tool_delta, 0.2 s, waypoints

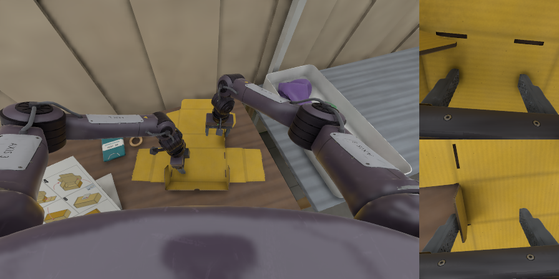R 34 683 428, -7 100 0, -100 -7 1, 80. L -119 742 307, 10 100 0, 0 0 100, 80. Base. Head 0 60. Camera 1538, 0 87 50, 100 0 0

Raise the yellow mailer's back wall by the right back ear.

R496493502501498500460 L502496517500499500501 B500500500
